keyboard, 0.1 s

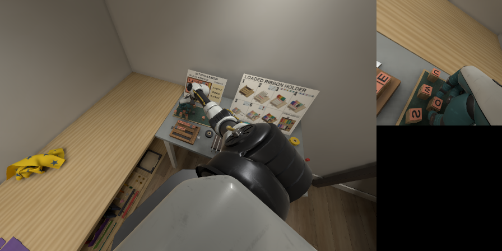R -30 701 609, -6 99 -13, -91 0 40, 13, tips 15 27 124, 15 67 126, 6 43 74, -10 41 66, -22 39 59. Base. Head -44 55. Camera 737, 0 82 57, 100 0 0

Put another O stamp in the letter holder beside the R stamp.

-
